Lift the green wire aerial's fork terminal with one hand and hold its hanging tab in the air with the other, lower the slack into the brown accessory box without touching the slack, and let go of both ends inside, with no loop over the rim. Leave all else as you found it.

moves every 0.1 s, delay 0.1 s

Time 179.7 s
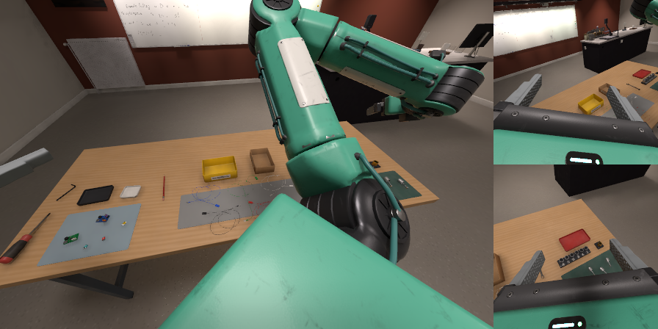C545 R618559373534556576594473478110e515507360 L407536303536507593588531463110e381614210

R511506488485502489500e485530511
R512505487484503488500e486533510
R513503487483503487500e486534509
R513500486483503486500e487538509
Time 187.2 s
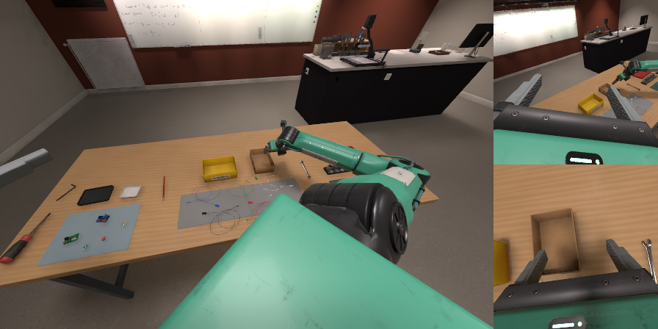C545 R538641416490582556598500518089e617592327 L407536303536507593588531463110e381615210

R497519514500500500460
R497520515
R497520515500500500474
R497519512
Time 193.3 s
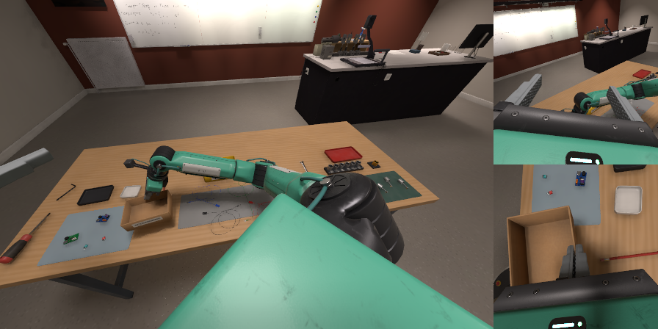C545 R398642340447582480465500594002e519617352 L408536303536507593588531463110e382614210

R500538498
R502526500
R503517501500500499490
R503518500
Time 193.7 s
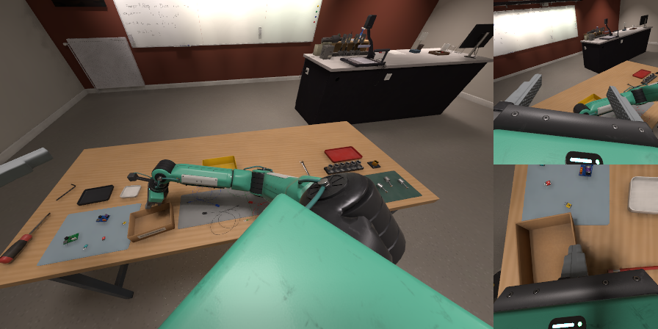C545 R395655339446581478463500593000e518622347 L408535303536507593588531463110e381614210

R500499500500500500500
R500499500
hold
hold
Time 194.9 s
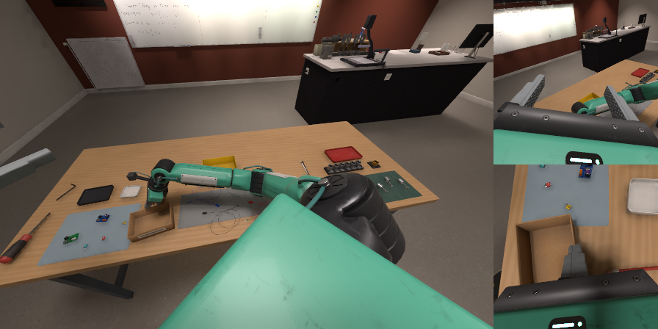C545 R395654339445581478463500593000e517621348 L409537303537508592587531462101e382615210

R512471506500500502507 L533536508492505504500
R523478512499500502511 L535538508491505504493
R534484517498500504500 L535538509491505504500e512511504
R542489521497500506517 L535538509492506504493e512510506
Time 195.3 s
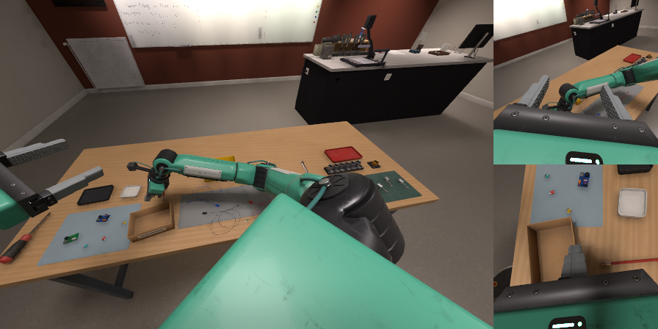C545 R400643342444580478463500593000e522618352 L423553308543521588582531452087e385619210

R547491524497500506500 L535538508492506504500e510508505
R547491524498500506506 L533538508491506504493e510507507
R546491524498500506500 L533538507491506504500e511506509
R546492523497500506506 L533538507491506505493e511506509
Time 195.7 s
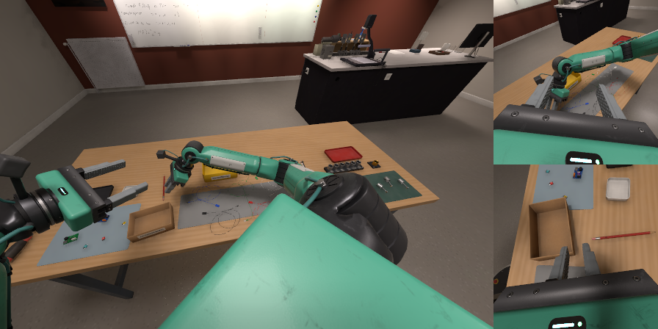C545 R419638352436573476464500593023e545616355 L438570312549535580576529441073e390623213

R547491523497500506500e549489497 L532538507491505505500
R547491522498500506506 L533538507491505504493
R548493521498500506500 L533538507491506504500
R548493519497500507506 L532537507491506504493
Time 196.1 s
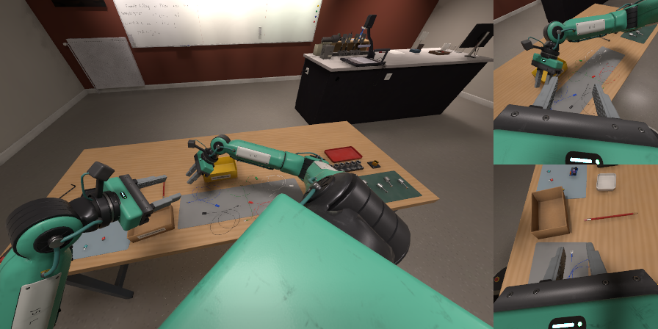C545 R440635363430566473464500593035e568611354 L452588316552549570569525432059e395626217

R548493518497500507500 L532537506492506504500
R549493517497500507505e542483486 L532537506492506504493
R549494515497500507500e539485483 L532538506491505504500
R550495513497500507505e535488481 L531538507491505505492
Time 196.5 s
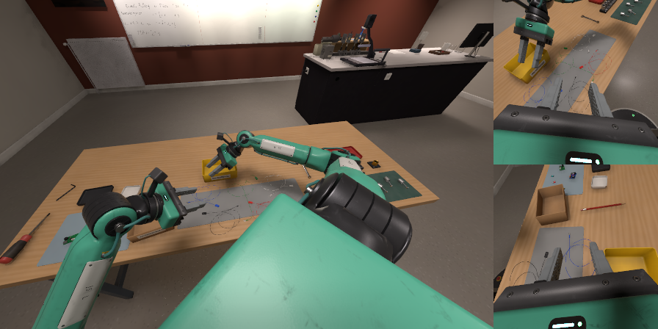C545 R461632372423556471465500594046e589601350 L467605320555561558560519422045e401628223

R551495512497500508500e531495477 L531537507492506505500
R551496511497500508505 L532536507492506504493
R551497510497499508500 L532537506491505504500
R552497509496499508504 L531537506492505504495e523502518
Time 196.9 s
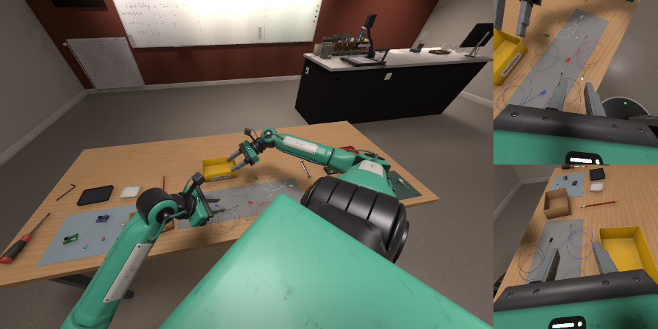C545 R481630378417547470466500594056e604598339 L479620323555570546553513416030e408629230

R552497508496500509500 L530536506493505504500e524502517
R552498507497500509505 L528535506493505504496e522500517
R553498507496499509500 L525534505494504503500e521500514
R553498507496499508504 L521534505495503502500e519502510
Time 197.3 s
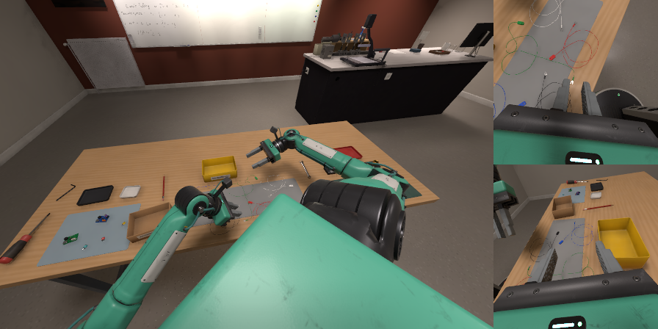C545 R507629384411532468466499594065e611603327 L494639327553579530545504411021e418629237

R550498506496499508500 L516533504497502502500e516504505
R547498506496499508500 L510532502e513506499
R537498504497500506500 L506526501
R524499501498500504500 L503517500
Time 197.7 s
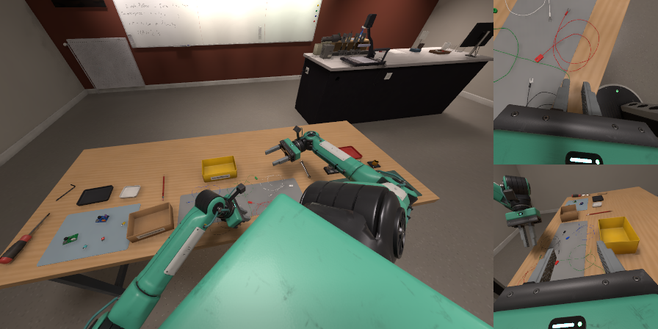C545 R529627388408519466465500594069e613605320 L502654330552582524541500409021e425631239

R512500499 L501509499
hold
hold
R500499498
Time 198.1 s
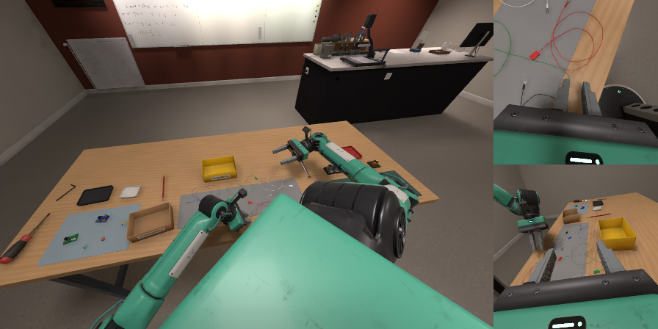C545 R536627389407515466466500594069e613606319 L502660330552582524542500409021e426632238

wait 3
R500499499 L500498498
hold
hold
L500499499500500500497
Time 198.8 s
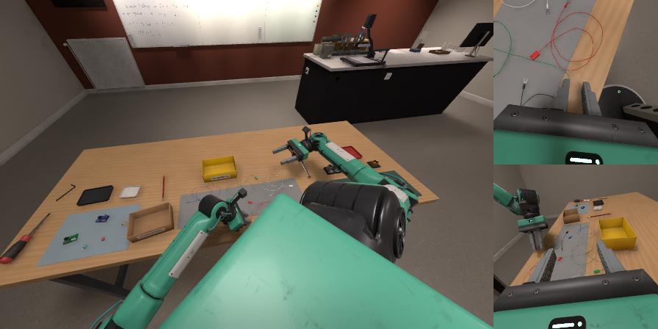C545 R536627389407515466465500594069e613606319 L502659330552582524542501409021e426632238

L500501501500502500497
L499505504500503500500
L498509506500504500500
L499511506500504499500
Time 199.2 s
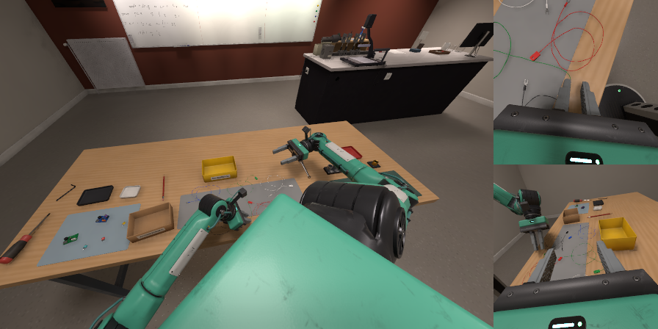C545 R536627389407515466465500594069e613606319 L502661331552582523540500408018e426632239

L499509503
L500505500
L500502499500500501500
hold
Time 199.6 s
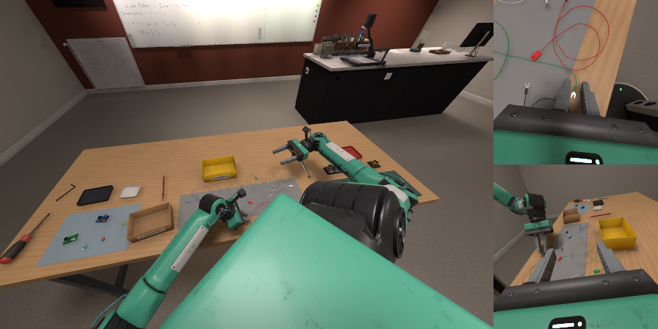C545 R536628389407515466465500594069e613606319 L502665333554582521536500407018e427631240

L500499499500500500500
hold
L500499498500501500500
L500500498500504500500
L500501498500508500500
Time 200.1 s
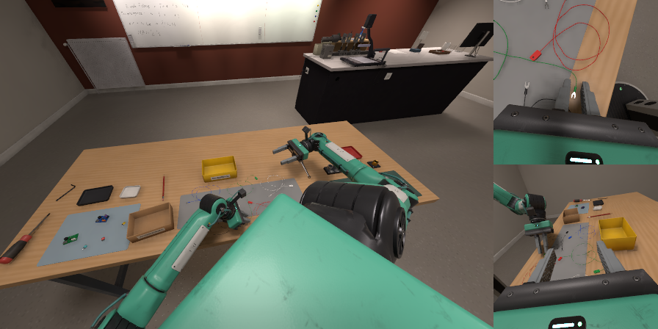C545 R536628389407515466465500594069e613606319 L502665333554582520536500407018e427631241

L500502498
L499502498
L500502498
L500502499
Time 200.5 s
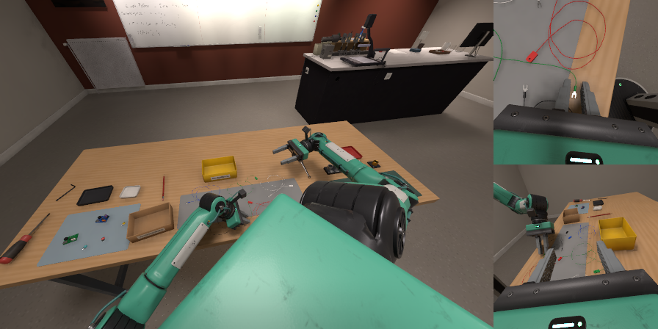C545 R536628389407515466465500594069e613606319 L502666333555582516529499404018e427630242

L500499499
hold
hold
hold
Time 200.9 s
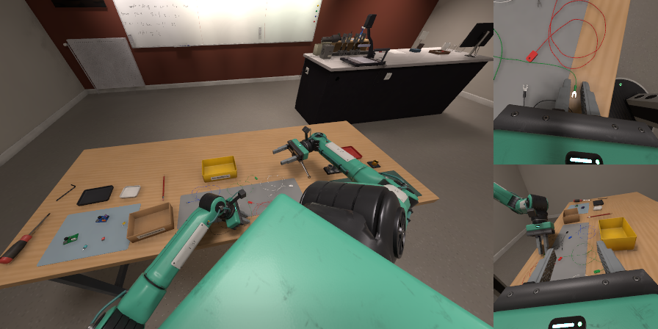C545 R536628389407515466465500594069e613606319 L502666333555582516529500404018e427630242

hold
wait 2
L501500498500501500496
hold
L501500499500500500496
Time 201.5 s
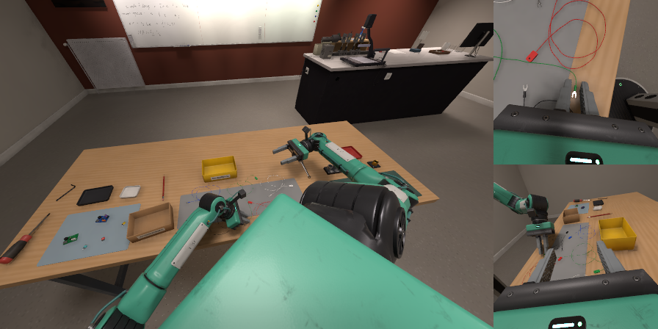C545 R536627389407515466465500594069e613606319 L502666333555582516528500404014e427630242

hold
L500499498501500500497
hold
L500499499500500500497
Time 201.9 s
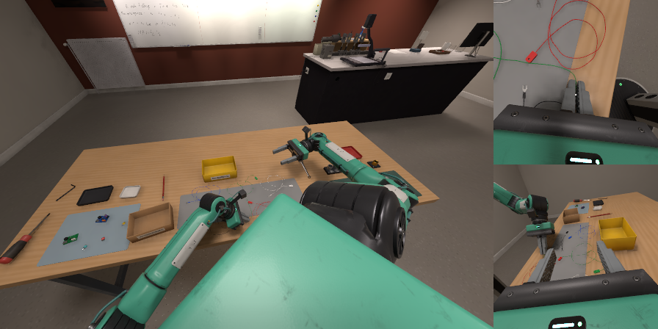C545 R536628389407515466465500594069e613606319 L502667333555582516528500404004e427630242

L500499499
hold
L500499499500500500506
hold
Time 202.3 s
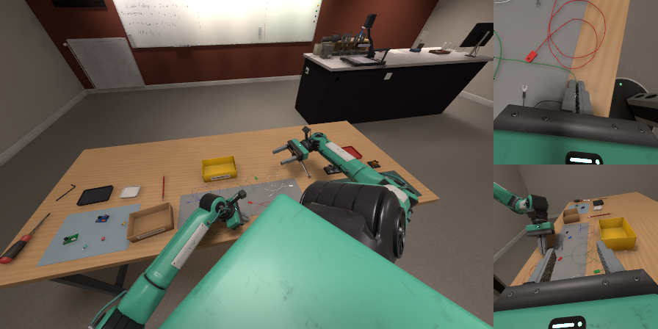C545 R536628389407515466465500594069e613606319 L502667333555582516528500404003e427630242

hold
hold
hold
L499495499
L497489500
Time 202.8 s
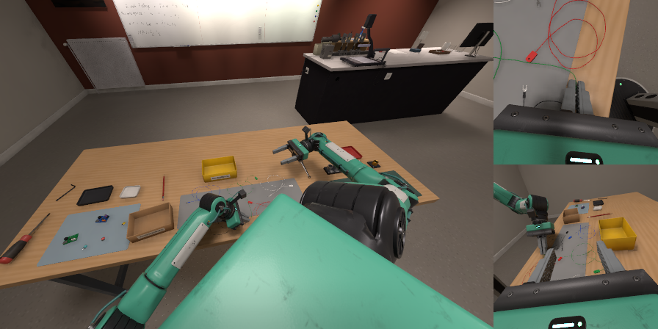C545 R536627389407515466465500594069e613606319 L502667333555582516528500404004e427630242

L495481502
L494474504500499499500
L494469507501498498500
L494465510502497497500
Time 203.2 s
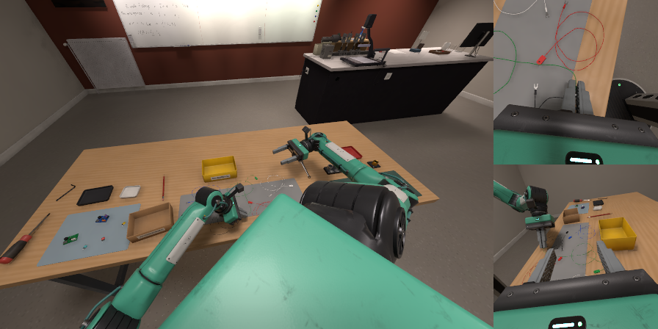C545 R536627389407515466465500594069e613606319 L499657335556581517529500404004e425627244

L493459514502496496500e498490510
L492453517502494495500e500489512
L492450518503493495500e499486513
L492450519503493494500e498485514
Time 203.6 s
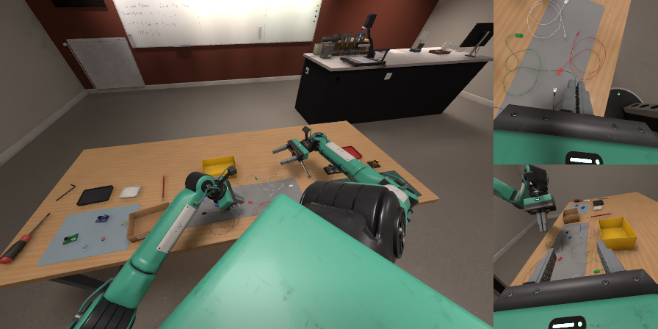C545 R536627389407515466465500594069e613606319 L496639342559577524536500407004e423623248

L492450519503493494500e499485514
L492449518503493494500e500484514
L492448516503494494500e492477515
L492449514504494495500e486473514
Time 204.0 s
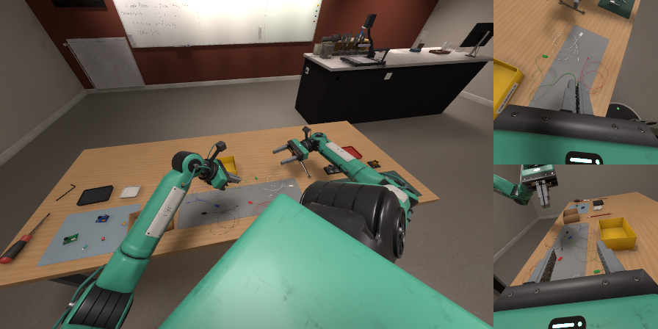C545 R536627389407515466465500594069e613606319 L492616350563570533546500411004e422616253

L492448513504493495500e483470513
L493447511504493494500e484469512
L493447509504494494500e483468511
L493447508504494494500e485468510
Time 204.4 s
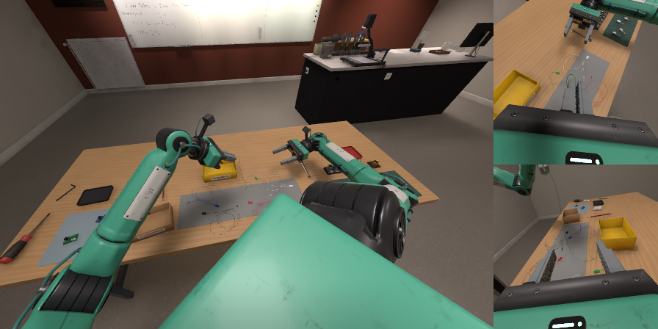C545 R536628389407515466465500594069e614606319 L489593356565563543555501416004e414603259

L494446507504494494500e491472509
L495445505504495495500e491470508
L495446504505495495500e488467507
L494446503505494495500
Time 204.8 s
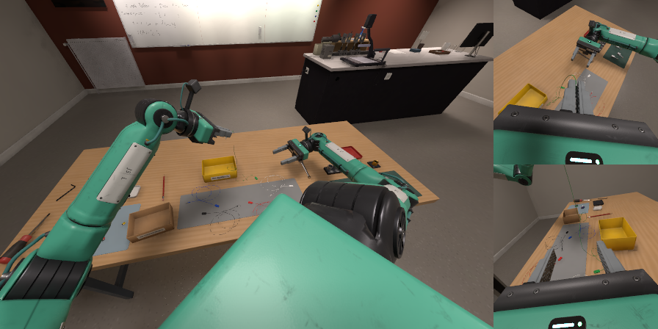C545 R536628389407515466465500594069e614606319 L486570360565555552562501421004e408590263

L495445501505494495500e492469505
L495445501505495495500e490463504
L495446501505495495500
L494446502505495494500
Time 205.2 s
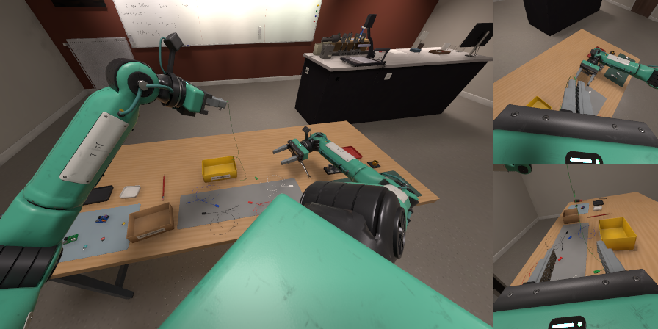C545 R536627389407515466465500594069e614606319 L484549361564547560568502426004e403574265

L495445502505495495500e498468503
L495445501504494495500e495459501
L495445500504494496500
L496445499504496496500
